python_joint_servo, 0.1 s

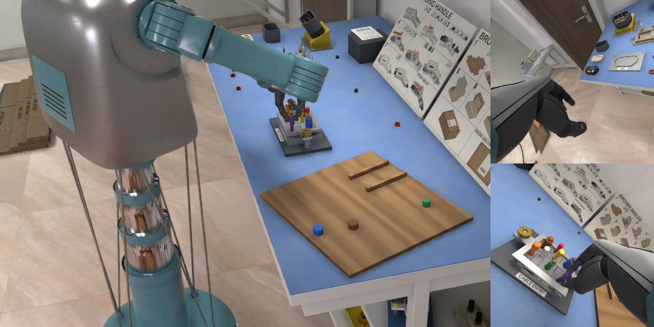R joints 60 41 -91 120 22 -97 111, 408 -188 86, 0 0 -100, 87 -49 0, 2, tips 15 34 124, 16 58 126, 7 44 66. L joints 72 101 -76 123 57 -62 64, 378 498 247, 0 0 -100, -87 -50 0, 26, tips 15 -18 124, 15 -75 125, 7 -43 74. Torso joints 423. Base. Camera -668 -1409 949, 51 69 -52, 77 -63 -8
right.servo_j([1.048, 0.720, -1.593, 2.103, 0.385, -1.688, 1.933])
right.gripper.move(0.002)
right.move_thumb(0.015, 0.034, 0.124)
right.move_index(0.016, 0.058, 0.126)
right.move_middle(0.007, 0.044, 0.066)
left.servo_j([1.248, 1.755, -1.320, 2.152, 0.987, -1.085, 1.111])
left.gripper.move(0.026)
left.move_thumb(0.015, -0.018, 0.124)
left.move_index(0.015, -0.075, 0.125)
left.move_middle(0.007, -0.043, 0.074)
torso.move(0.423)
base.move(0.000, 0.000, 0.000)

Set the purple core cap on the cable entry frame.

right.servo_j([1.039, 0.718, -1.598, 2.091, 0.374, -1.677, 1.935])
right.gripper.move(0.001)
right.move_thumb(0.016, 0.041, 0.122)
right.move_index(0.017, 0.052, 0.124)
right.move_middle(0.007, 0.044, 0.067)
left.servo_j([1.248, 1.754, -1.320, 2.151, 0.986, -1.085, 1.111])
